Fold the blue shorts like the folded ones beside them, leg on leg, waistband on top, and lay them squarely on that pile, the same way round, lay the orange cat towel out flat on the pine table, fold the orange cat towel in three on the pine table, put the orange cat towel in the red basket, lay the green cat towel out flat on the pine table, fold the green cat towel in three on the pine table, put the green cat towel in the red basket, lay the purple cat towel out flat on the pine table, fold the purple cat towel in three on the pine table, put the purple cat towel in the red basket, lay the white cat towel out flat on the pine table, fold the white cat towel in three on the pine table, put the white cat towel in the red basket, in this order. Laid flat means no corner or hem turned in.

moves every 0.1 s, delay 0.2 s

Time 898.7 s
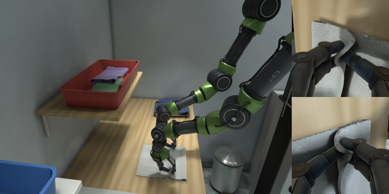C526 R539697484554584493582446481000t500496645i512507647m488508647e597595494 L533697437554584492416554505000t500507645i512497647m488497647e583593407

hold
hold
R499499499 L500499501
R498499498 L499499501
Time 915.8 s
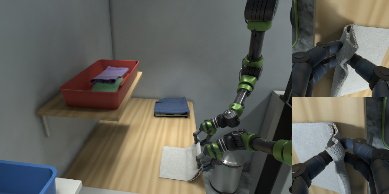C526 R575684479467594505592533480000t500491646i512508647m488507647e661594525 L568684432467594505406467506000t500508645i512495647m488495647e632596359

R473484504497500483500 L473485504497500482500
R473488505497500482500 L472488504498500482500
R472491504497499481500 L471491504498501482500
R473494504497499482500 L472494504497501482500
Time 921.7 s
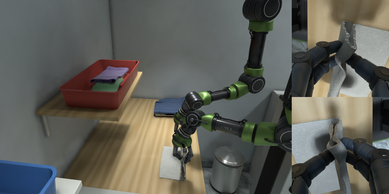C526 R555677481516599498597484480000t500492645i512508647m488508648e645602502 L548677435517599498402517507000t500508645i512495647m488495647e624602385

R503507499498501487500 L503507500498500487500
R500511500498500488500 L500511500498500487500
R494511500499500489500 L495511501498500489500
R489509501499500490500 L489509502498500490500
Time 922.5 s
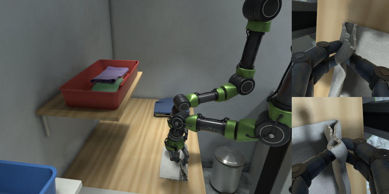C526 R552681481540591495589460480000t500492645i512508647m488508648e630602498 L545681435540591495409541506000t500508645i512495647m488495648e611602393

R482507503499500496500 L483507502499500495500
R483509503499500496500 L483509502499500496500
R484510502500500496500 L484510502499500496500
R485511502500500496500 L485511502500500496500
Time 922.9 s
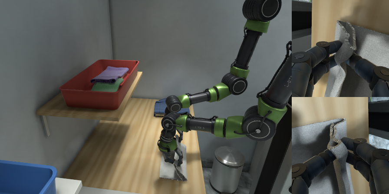C526 R546683482546589494587454481000t500492645i512508647m488508648e619601496 L539683436546588493412547505000t500508645i512495647m488495648e602600398

R487512502500500496500 L486513502500500496500
R488514502499500496500 L488514502500500497500
R489515502499500497500 L489515502499500497500
R490515501500500497500 L490515502499500497500
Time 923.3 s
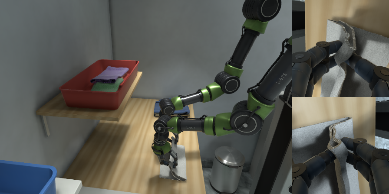C526 R541688483550586493584449481000t500492645i512508647m488508648e609599495 L534688437551586493414551505000t500508645i512495647m488495648e592598403

R491515501500500498500 L491514501
R493513501 L493513501500500499500
R496511501 L496510500
R498507500500501500500 L498508500
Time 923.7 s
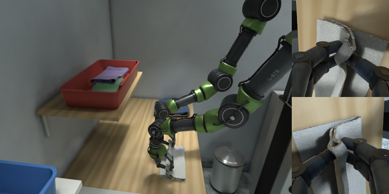C526 R537694483554584493582446482000t500492645i512508647m488508648e597595494 L530694437554584492416555504000t500508645i512495647m488495648e580592408

R500504500
hold
R501500500500500500500
hold
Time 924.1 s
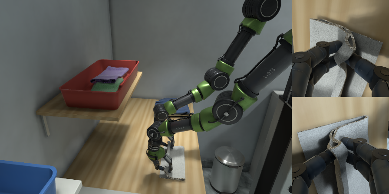C526 R536696484554584493582446481000t500492645i512508647m488508648e594593493 L529696438554584492416555504000t500508645i512495647m488495648e577590409

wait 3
R500500499 L501500501
R499500498 L500500502
R498500498 L499500502
R498500499 L498500501
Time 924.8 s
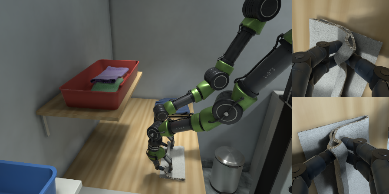C526 R536696483554584493582446481000t500492645i512508647m488508648e593593493 L529696438554584492416555504000t500508645i512495647m488495648e577590410

hold
hold
hold
hold
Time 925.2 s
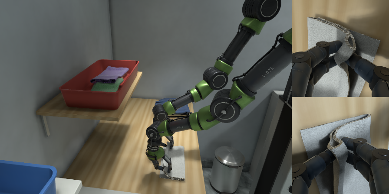C526 R535696483554584493582446481000t500492645i512508647m488508648e592592493 L528697438554584492416555504000t500508645i512495647m488495648e576589410

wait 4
Rt500531480m500472484 Lt500469479i500525485m500528483
Rt500521487i500482490m500482489 Lt500479487i500515490m500517489
Rt500500497i500501497m500501496 L501499500t500501497i500496498m500497497
Rt500484501i500515499m500515499 Lt500517501i500483500m500482499
Rt500481501i500517499m500517499 Lt500520502i500481501m500480500
Rt500480502i500517500m500517500 Lt500520502i500482501m500481500
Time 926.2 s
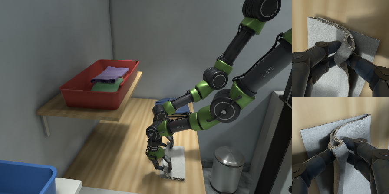C526 R535696483554584493582446481003t500491644i512511647m488511646e592592493 L528696438554584492416554504000t500508643i512492646m488492646e575589410

Rt500491500i500508500m500508500 Lt500508500i500492500m500491500
Rt500499500i500502500m500502500 Lt500501500m500498500
Li500501500
R500499500i500498500
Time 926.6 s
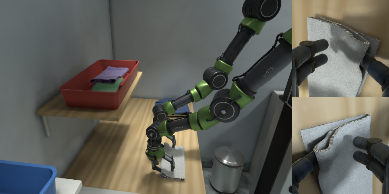C526 R535696483554584493582446481037t500472645i512527646m488526646e592592493 L528696438554584492416554504036t500527645i512474647m488474646e575589411

L500499500m500501500
R499499500
L499499500
R499499500
L499499500
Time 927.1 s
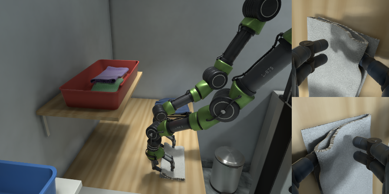C526 R535696483554584493582446481034t500474645i512525646m488526646e591592493 L528697438554584492416555504035t500526646i512475647m488475646e575589411

R500499500
R500499500
L500499499
R500499500 L499498500
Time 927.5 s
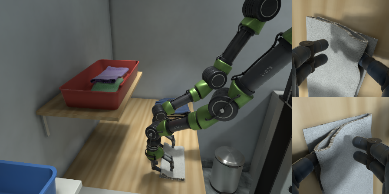C526 R534696483554584493582446481034t500474645i512525646m488526646e590592493 L527697438554584492416555504035t500526646i512475647m488475646e574588411

hold
hold
hold
hold
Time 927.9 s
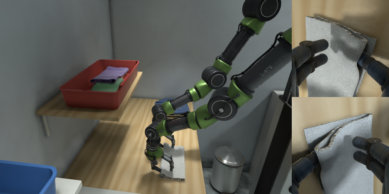C526 R534696483554584493582446481034t500474645i512525646m488526646e590591493 L527696439554584492416555504035t500526646i512475647m488475646e573588411

R497499501500500502500 L497499500500501502500
R492498501500500505500 L493499501501501505500
R485498502501500509500 L486498502502500509500
R482497503502500513500 L483497502502500512500
R485493503502500515500 L485493502502500515500
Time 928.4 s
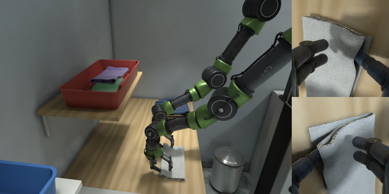C526 R531696484550586493584450481034t500474645i512525646m488526646e591592493 L524696439550586493414550505034t500526646i512475647m488475646e574588411

R491487502502500516500 L491488500502500516500
R499481501502500515500 L500481499502500515500
R505478501502500513500 L507477498502500513500
R510477500502500511500 L512477497502500511500
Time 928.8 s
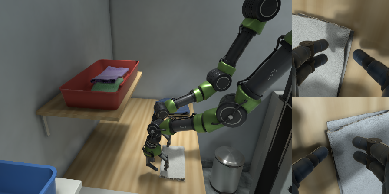C526 R526694484536593495591464480034t500474645i512525646m488526646e597595494 L519694439536593495407537506034t500526646i512475647m488475646e581593408

R513479499502500511500 L516479497502500511500
R518486498502500511500 L520486496502500511500
R522493498502500511500 L524492496502500511500
R526497497502500510500 L527497495501500510500
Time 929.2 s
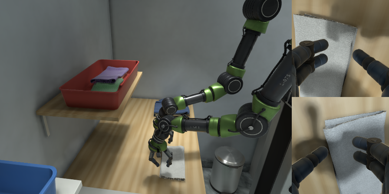C526 R530686484521598497596479479034t500474645i512525646m488526646e617601496 L524686439521598497402521507034t500526646i512475647m488475646e601600399

R527499496501500509500 L528499495501500509500
R527500495501500508500 L528501496501500508500
R527501495501500507500 L528502496501500507500
R527501495501499507500 L527502497501500507500
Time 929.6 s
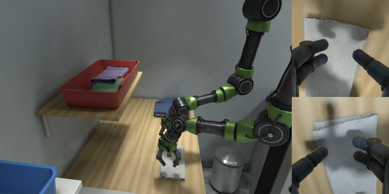C526 R537685484511599499597489479034t500474645i512525646m488526646e628602497 L531685437511599498401511507034t500526646i512475647m488475646e611602394

R527502496501499506500 L526502496501500506500
R526502496501500505500 L524502497501500505500
R523502496500500505500 L522501497501500504500
R518501497500500504500 L518501498501500504500
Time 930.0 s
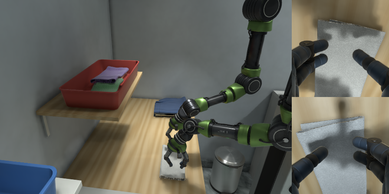C526 R546686482503600500598497480034t500474645i512525646m488526646e639602500 L540686436503600499400503507034t500526646i512475647m488475646e620602387

R513501498 L513501498
hold
R504500499
L502500500
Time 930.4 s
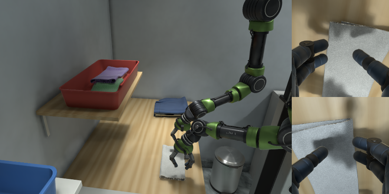C526 R552687481498600500598501480034t500474645i512525646m488526646e647601503 L546687435499600500400499507034t500526646i512475647m488475646e626602382

hold
hold
L501499500
hold
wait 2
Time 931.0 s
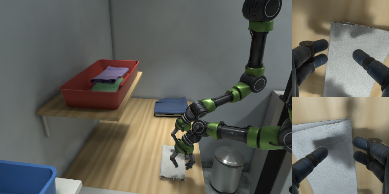C526 R552687481499600500598501480034t500474645i512525646m488526646e647601503 L546687435499600500400499507034t500526646i512475647m488475646e626602382

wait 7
R501502499t500491500i500510500m500509500 L501502500t500508500i500492500m500492500
R502505499t500487500i500513500m500512500 L502505501t500513500i500487500m500487500
R503509498 L503509502
R503512497501500501500 L503512502500500501500
R503514497 L503513502
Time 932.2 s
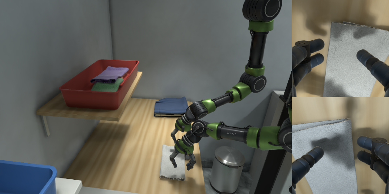C526 R552688481499600500598501480051t500465645i512534646m488534646e647601503 L546688436499600500400499507051t500535646i512467647m488467647e626602382

R503514497 L503514502
R503514498 L503514501
R503514499 L503515500
R502513499 L502513500
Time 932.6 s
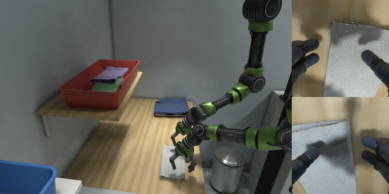C526 R553693480498600501598502480059t500461645i512537646m488537646e646601503 L547693436498600500400498507060t500539646i512462647m488462646e625602383

R502512499 L502512500
R502509499 L502509500
R502507500 L502507500
R501504500
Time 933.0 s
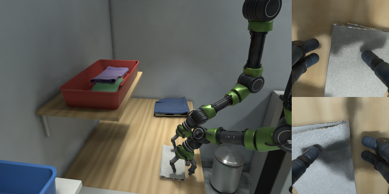C526 R554697480498600501598502480059t500461645i512537646m488537646e644602502 L547697437498600500400498507060t500539646i512462647m488462646e623602384

hold
R501500500
hold
hold
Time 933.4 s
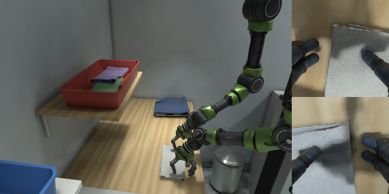C526 R554699480498600501598502480059t500461645i512537646m488537646e643602502 L548699437498600500400498507060t500539646i512462647m488462646e623602385

R501501500 L500501500
R501503500 L500503500
R501504500 L501504500
R500504500 L501503499
L501502500
R501502500
